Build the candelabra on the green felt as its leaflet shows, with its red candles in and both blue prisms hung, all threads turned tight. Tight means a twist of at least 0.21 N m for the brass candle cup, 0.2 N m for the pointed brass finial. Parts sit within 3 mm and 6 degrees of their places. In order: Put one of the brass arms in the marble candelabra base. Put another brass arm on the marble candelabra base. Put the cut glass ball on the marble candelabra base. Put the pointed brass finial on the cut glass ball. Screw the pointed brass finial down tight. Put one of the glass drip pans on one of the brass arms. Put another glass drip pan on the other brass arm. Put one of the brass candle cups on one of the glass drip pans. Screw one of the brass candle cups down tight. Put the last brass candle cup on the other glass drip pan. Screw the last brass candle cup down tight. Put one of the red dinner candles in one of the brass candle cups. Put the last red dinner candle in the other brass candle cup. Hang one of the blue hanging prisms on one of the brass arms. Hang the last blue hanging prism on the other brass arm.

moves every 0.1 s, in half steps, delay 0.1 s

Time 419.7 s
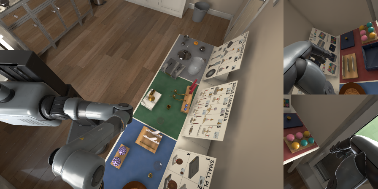C563 R352657191500600501494501400096t517487622i529606623m506607625r482607621e273623242 L454636217501600500507500600096t517513622i529394623m506393625r482393621e472655304

B500500414
B500500415
L499500502 B500500416
B500500419
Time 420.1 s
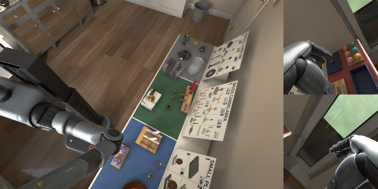C563 R316657194500600501468501405096t517487622i529606624m506607625r482607621e253623264 L422636193501600500532500595096t517513622i529394623m506393625r482393621e462655272

B500500421
B500500423
B500500426
B500500430
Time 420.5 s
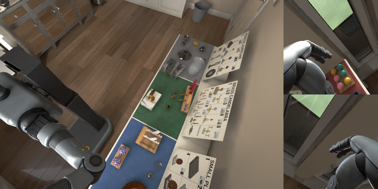C563 R285657204500600501447501415096t517487622i529606623m506607625r482607621e240623288 L387637179501600500553500585096t517513622i529394623m506393625r482393621e444655246

B500500434
B500500438
R503500499 B500500443
B500500448
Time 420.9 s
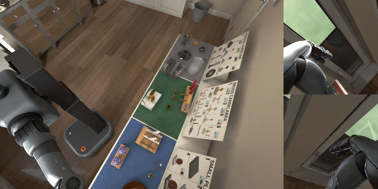C563 R262657218500600501431501427096t517487622i529606624m506607625r482607621e234623310 L357637173501600500569500573096t517513622i529394623m506393625r482393621e425655227

L502500501 B500500453
B500500458
B500500464
L503498499 B500500469
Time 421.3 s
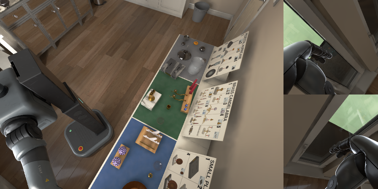C563 R247657231501600501422501438096t517487622i529606624m506607625r482607621e232623326 L335637173501600499578500562096t517513622i529394623m506393625r482393621e410655217

B500500475
R503498499 L502500501 B500500481
L502500501 B500500488
L504500500 B500500494
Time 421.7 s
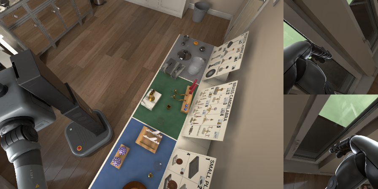C563 R240657238501600501418501443096t517487622i529606623m506607625r482607621e232623335 L324636174501600499582500557096t517513622i529394623m506393625r482393621e400655212

B498500500
B493500507
B486500517
R506498502 B479499527
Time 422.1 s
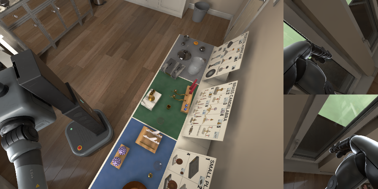C563 R242657238501600501418501443096t517487622i529606623m506607625r482607621e233623336 L326637175501600500582500557096t517513622i529394623m506393625r482393621e401656212

R508496501 B472499536
L508498501 B465498542
R504498500 B459498548
L505498504 B453498554
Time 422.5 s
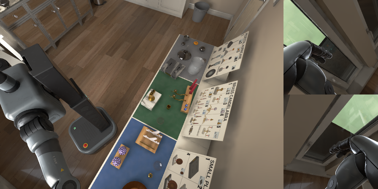C563 R264657235501600501425501434096t517487622i529606623m506607625r482607621e243623332 L355637182501600500575500566096t517513622i529394623m506393625r482393621e422655226

B447497559
B443496566
R505496504 B439496571
L503498503 B435496573
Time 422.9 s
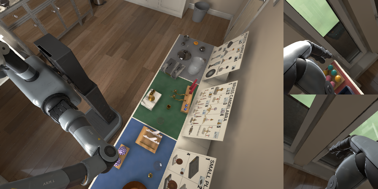C563 R302657236500600501439501421096t517487622i529606623m506607625r482607621e262623327 L402637202501600500561500579096t517513622i529394623m506393625r482393621e457656256

B433495577
B431495581
B430494581
B429494580
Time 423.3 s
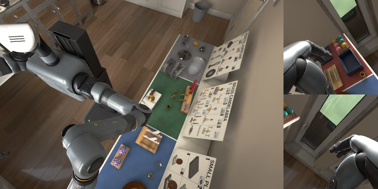C563 R349657248500600501460501409096t517487622i529606623m506607625r482607621e287623326 L453637238501600500541500591096t517513622i529394623m506393625r482393621e493656303

B430494580
B431495577
B433495575
B436495573
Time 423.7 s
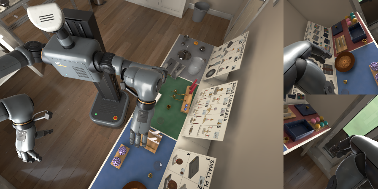C563 R391657272500600501483501401096t517487622i529606623m506607625r482607621e313623333 L495637288501600500517500599096t517513622i529394623m506393625r482393621e518656361

B440495570
B444496564
B448496557
B454497551
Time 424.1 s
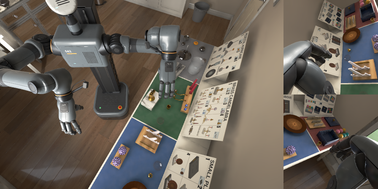C563 R423657300499600501504501400096t517487622i529606623m506607625r482607621e333623343 L521637338501600500496500600096t517513622i529394623m506393625r482393621e528656415

B460497545
R497502497 L498500495 B466498537
R498502495 B472498529
L498500495 B480499520
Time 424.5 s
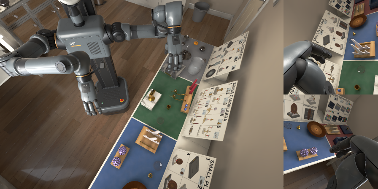C563 R439657322499600501518501402096t517487622i529606623m506607625r482607621e346623352 L531636373501600500482500598096t517513622i529394623m506393625r482393621e528656453

R495502496 L496500494 B487499512
hold
hold
L501502494
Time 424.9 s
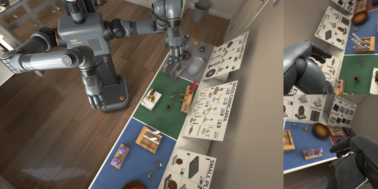C563 R441656328499600500521501402096t517487622i529606623m506607625r482607621e349623356 L532636381501600500479500598096t517513622i529394623m506393625r482393621e526656465

hold
hold
hold
hold
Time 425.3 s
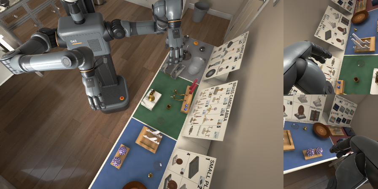C563 R442657327499600501521501402096t517487622i529606623m506607625r482607621e348623356 L532636380501600500479500598096t517513622i529394623m506393625r482393621e526656464

hold
L499500497
hold
hold
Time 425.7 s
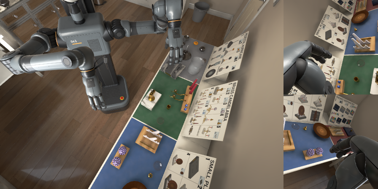C563 R442657327499600501522501402096t517487622i529606623m506607625r482607621e349623356 L533637380501600500479500598096t517513622i529394623m506393625r482393621e526656465

hold
Lr501516502
L500500500r504543493
Lr505562466
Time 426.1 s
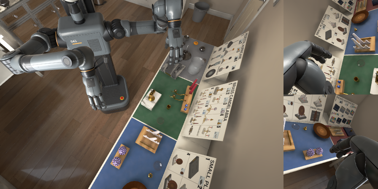C563 R442657327499600501522501402096t517487622i529606623m506607625r482607621e349623356 L533636381501600500479500598096t517513622i529394623m506393625r483403622e526655465

Lr503548449
hold
hold
Lr500501493
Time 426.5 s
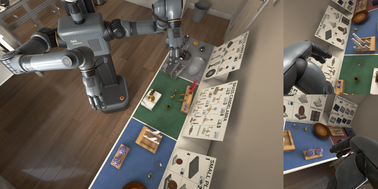C563 R442657327499600501522501402096t517487622i529606623m506607625r482607621e349623356 L533636381501600500479500598096t517513622i529394623m506393625r487460573e526656465

Lt500499501i500501501m500502500r500500495
L501510498499502497500t500493502i499507501m500507500
L503524497501504494500t500489502i499511501m500512500
L507542494500506489500t500490501i499514500m500512500
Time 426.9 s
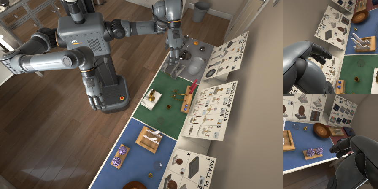C563 R442657327499600501521501402096t517487622i529606623m506607625r482607621e349623356 L533638380502600500480500598094t517509623i529399625m506398625r487460567e526656465

L510554491500508485500t500489500i499512500m500512500
L514570488502512479500t500490500i499512500m500512500
L517582486501514477500t500489500i499513500m500512500
L517592486500516474500t500488500i499512500m500512500
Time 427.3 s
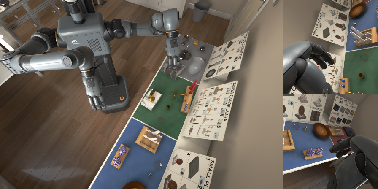C563 R442657327499600501521501402096t517487622i529606623m506607625r482607621e349623356 L536651378515599501487501599064t517495624i527415625m506413625r487460567e525664467

L517596486500516474500t500489500i499512500m500512500
L519598486501516472500t500490500i499511500m500512500e477540538
L519598486501516472500t500491500i500505500m500507500e476534540
L517598486501516472500t500490500i500504500m500505500e476532535
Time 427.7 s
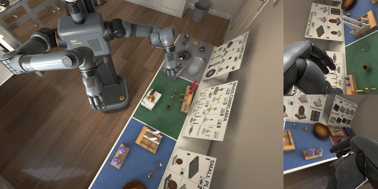C563 R442657327499600501521501402096t517487622i529606623m506607625r482607621e349623356 L541673375535594499500502600036t517482624i526430625m506428625r487460567e521674474

L520598485500516474500t500499500i500502500e478528532
L520598485500516474500t501491498i499508499m500507498r500499498
L520598485501516472500t500497500i500501500m500502500r500499500
L520598485499516471500t500491498i500503499m500503499r500500499
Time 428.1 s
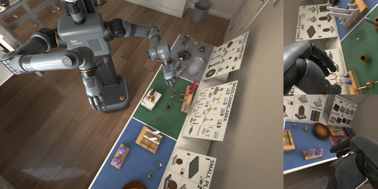C563 R442657327499600501521501402096t517487622i529606623m506607625r482607621e349623356 L546694372552585494513499599023t517474623i525436624m506434624r487460566e516680481

L519598486499516471500t499501501i500497501m500498501r500500501
L519596486500516474500i500498500
L519590486501514477500t500503501
L523576488499510482500i500499500
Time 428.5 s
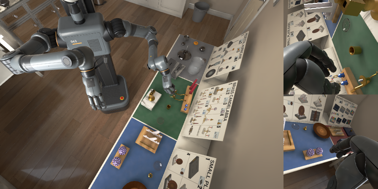C563 R442657327499600501521501402096t517487622i529606623m506607625r482607621e349623356 L551715369567573488524494597023t517473624i525434625m506433624r487459567e511686484

L526560489498508488500
L524542491501504494500
L520526493
L512512497
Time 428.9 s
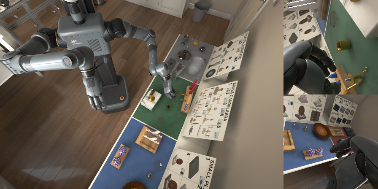C563 R442657327499600501522501402096t517487622i529606623m506607625r482607621e349623356 L556726366572567484528492596024t517473624i525433625m506433625r487459567e509690483

hold
hold
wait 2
L507506499
L512512497501500498500
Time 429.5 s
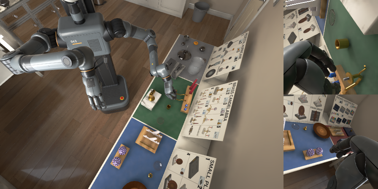C563 R442657327499600501521501402096t517487622i529606623m506607625r482607621e349623356 L557727366572567484528492596024t517473624i525433625m506433625r487459567e510691482

L518516494
L522520494
L527526494
L529532493
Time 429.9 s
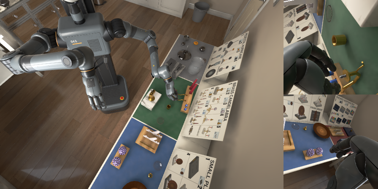C563 R442657327499600501521501402096t517487622i529606623m506607625r482607621e349623356 L561731365573567485528492596024t517473624i525433625m506433625r487459567e510692480

L532532492
L532530492
L527526494
L522522494
